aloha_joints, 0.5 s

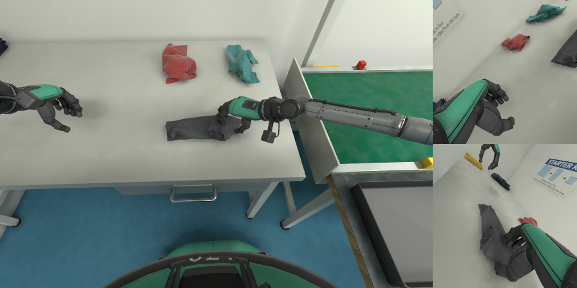R joints 65 50 -89 95 94 -17 -30, 509 -71 803, 16 26 -95, 50 81 30, 44, tips 16 18 124, 21 77 126, 4 76 125, -13 77 122, -27 78 109. L joints 94 89 -103 115 68 -41 25, 468 362 905, 0 0 -100, -98 18 0, 36, tips 15 -21 124, 21 -72 125, 4 -73 125, -12 -73 122, -28 -75 109. Torso joints 268. Base. Head -3 52. Camera 116 -4 1308, 54 -3 -84, -5 -100 1
[1.639, 1.560, -1.803, 2.014, 1.193, -0.723, 0.429, 0.38, 0.015, -0.021, 0.124, 0.021, -0.072, 0.125, 0.004, -0.073, 0.125, -0.012, -0.073, 0.122, -0.028, -0.075, 0.109, 1.141, 0.874, -1.561, 1.665, 1.637, -0.297, -0.531, 0.45, 0.016, 0.018, 0.124, 0.021, 0.077, 0.126, 0.004, 0.076, 0.125, -0.013, 0.077, 0.122, -0.027, 0.078, 0.109, 0.268, 0.000, 0.000, 0.000, -0.051, 0.901]

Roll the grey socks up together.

[1.640, 1.559, -1.802, 2.013, 1.195, -0.723, 0.429, 0.38, 0.015, -0.021, 0.125, 0.021, -0.073, 0.125, 0.004, -0.072, 0.125, -0.012, -0.073, 0.122, -0.028, -0.075, 0.109, 1.136, 0.858, -1.560, 1.649, 1.638, -0.293, -0.536, 0.27, 0.015, 0.026, 0.125, 0.021, 0.065, 0.126, 0.004, 0.067, 0.125, -0.013, 0.065, 0.122, -0.027, 0.068, 0.109, 0.268, 0.000, 0.000, 0.000, -0.053, 0.901]
